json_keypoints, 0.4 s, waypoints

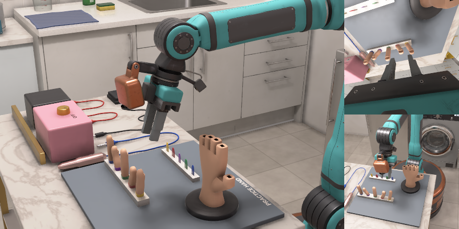R 623 -7 172, 31 2 -95, -8 100 0, 34. Camera 965 978 674, -34 -85 -40, -93 38 -1
{"arm": {"points": [586.0, -10.2, 286.2, 624.8, -34.0, 172.0, 620.6, 19.5, 172.0]}}

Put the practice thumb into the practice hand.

{"arm": {"points": [625.5, -13.2, 224.7, 665.3, -37.0, 110.8, 661.1, 16.5, 110.8]}}
